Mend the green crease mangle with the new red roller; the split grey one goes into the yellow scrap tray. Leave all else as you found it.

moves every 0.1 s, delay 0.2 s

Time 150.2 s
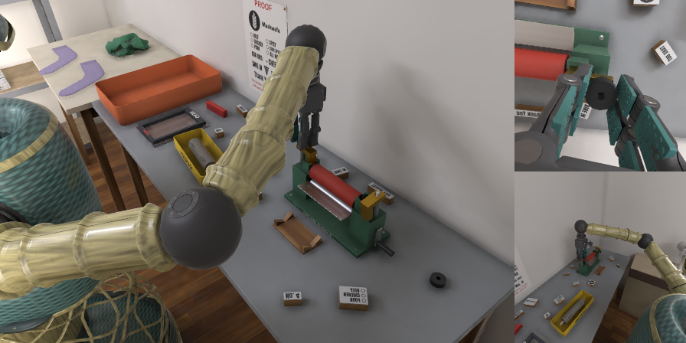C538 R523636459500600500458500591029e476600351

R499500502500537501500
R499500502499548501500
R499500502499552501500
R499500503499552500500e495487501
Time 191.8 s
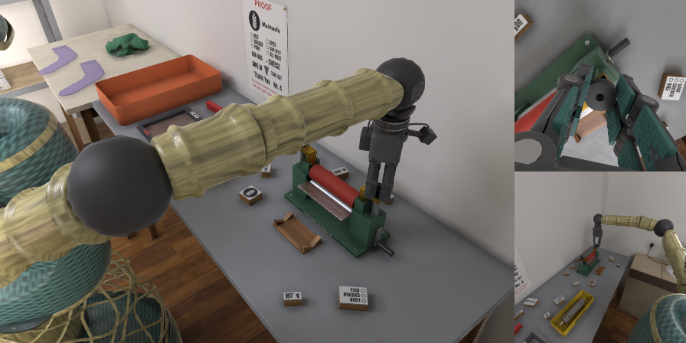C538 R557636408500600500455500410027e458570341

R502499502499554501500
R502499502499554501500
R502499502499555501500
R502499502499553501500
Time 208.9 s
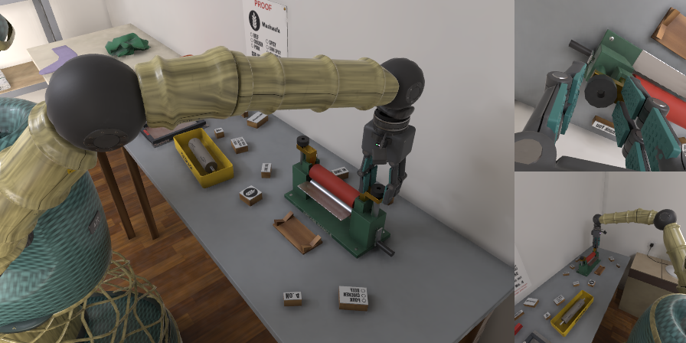C538 R557636409500600500428500569042e451554360

R492474499500496495500
R485478499501492491522
R482483497501489489500
R481488497500488488511
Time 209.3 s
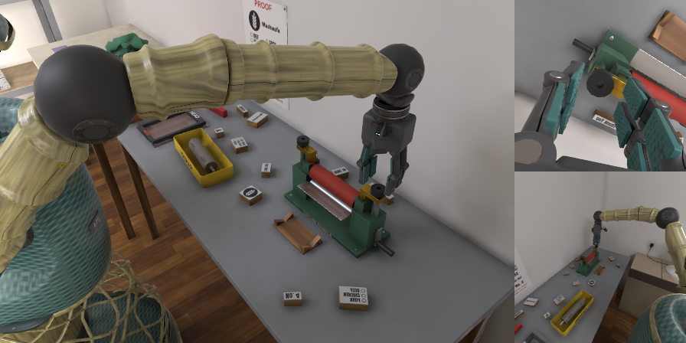C538 R556629408503600500426502568052e447550359

R481491498499487487500
R481490498499488487512
R481490497498488487500
R481490498497488487512
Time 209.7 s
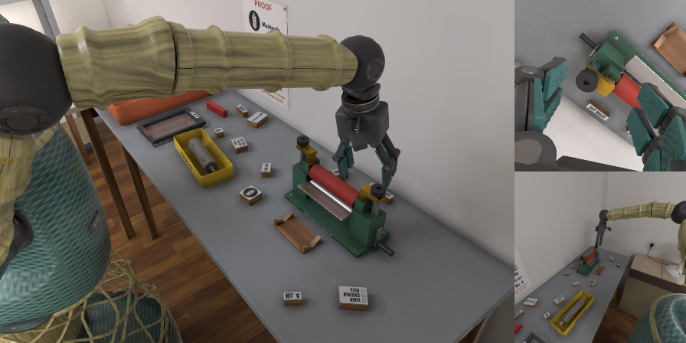C538 R548623407521598503417516553075e433540349

R481490498497489487500
R481491498497489487512
R482491497496489488500
R483491498496490489506
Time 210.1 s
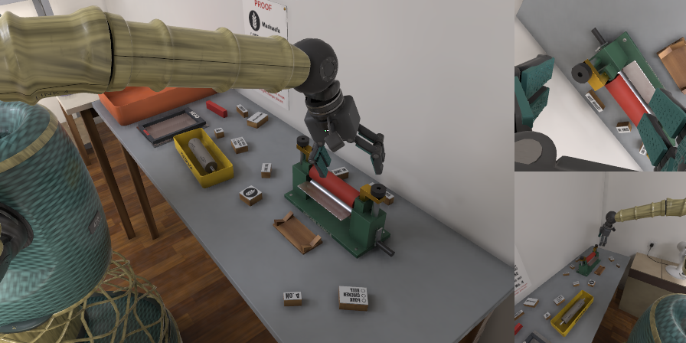C538 R540619406540592506414535537097e419533342

R486493499497493491500
R490495499498495494500
hold
R499499500499500499500
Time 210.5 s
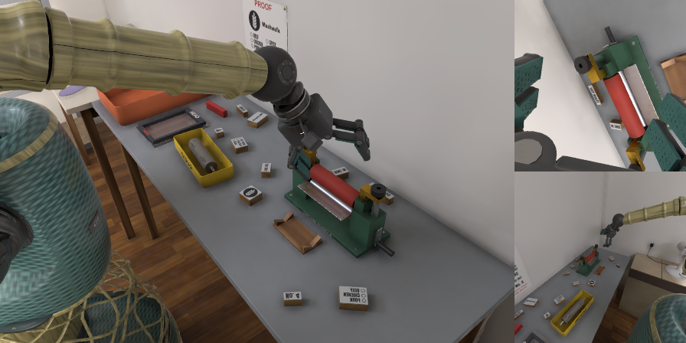C538 R533615405554584509417551522112e407527338

hold
R500500501500500500500
hold
hold
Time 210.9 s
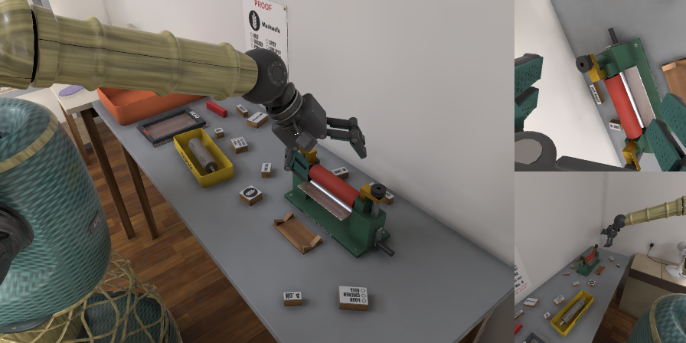C538 R531614404556582509418554520112e404526338

hold
R499499501
hold
hold
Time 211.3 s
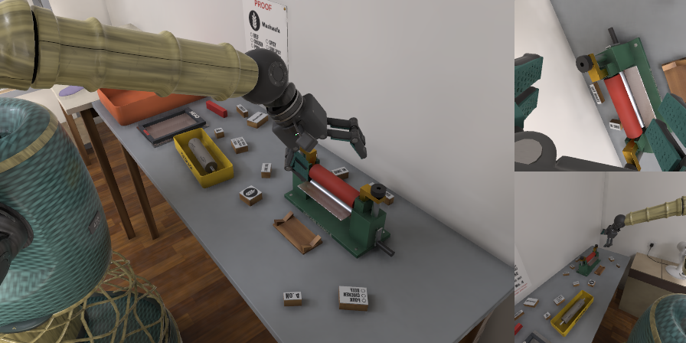C538 R531614404556582509418554520112e405526337

hold
hold
hold
hold
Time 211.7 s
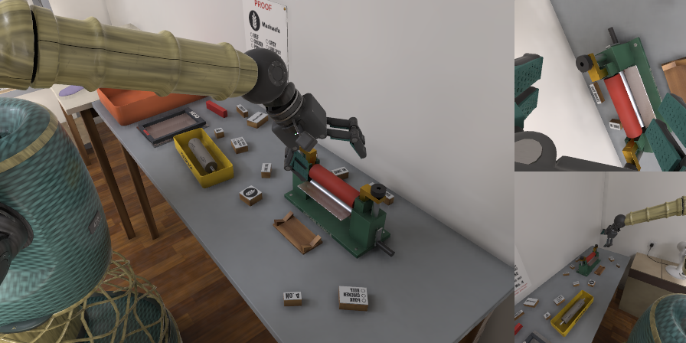C538 R531614404556582509418554520112e405526337

hold
hold
hold
hold
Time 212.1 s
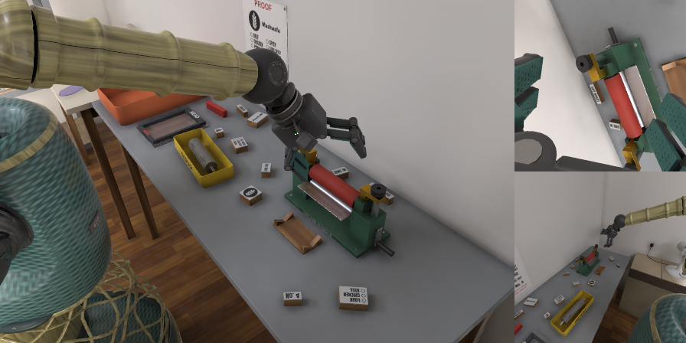C538 R531614404556582509418554520112e405526337

done
